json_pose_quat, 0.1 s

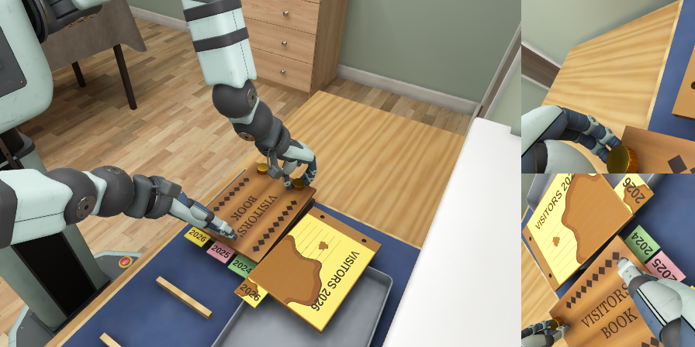R 432 179 145, 21 98 -3, 33 -10 -94, 25, tips 46 87 62, 22 121 81, 4 129 86, -14 119 85. L 486 341 68, -1 -1 -100, -50 -86 1, 26, tips 13 -21 104, 20 -61 106, 5 -59 106, -8 -36 47. Base. Camera 717 -154 595, -40 61 -68, 84 55 1
{"right": {"position": [0.432, 0.179, 0.145], "rotation": [0.669, -0.716, -0.048, -0.192], "gripper": 0.025, "thumb": [0.046, 0.087, 0.062], "index": [0.022, 0.121, 0.081], "middle": [0.004, 0.129, 0.086], "ring": [-0.014, 0.119, 0.085]}, "left": {"position": [0.486, 0.341, 0.068], "rotation": [0.006, 0.965, -0.261, -0.003], "gripper": 0.026, "thumb": [0.013, -0.021, 0.104], "index": [0.020, -0.061, 0.106], "middle": [0.005, -0.059, 0.106], "ring": [-0.008, -0.036, 0.047]}, "base": [0.000, 0.000, 0.000]}

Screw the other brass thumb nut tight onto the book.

{"right": {"position": [0.432, 0.179, 0.141], "rotation": [0.669, -0.718, -0.046, -0.189], "gripper": 0.028, "thumb": [0.047, 0.087, 0.062], "index": [0.022, 0.122, 0.080], "middle": [0.000, 0.135, 0.078], "ring": [-0.015, 0.121, 0.082]}, "left": {"position": [0.488, 0.339, 0.068], "rotation": [0.001, 1.000, -0.016, -0.002], "gripper": 0.032, "thumb": [0.013, -0.019, 0.104], "index": [0.020, -0.063, 0.106], "middle": [0.005, -0.062, 0.105], "ring": [-0.008, -0.035, 0.049]}}
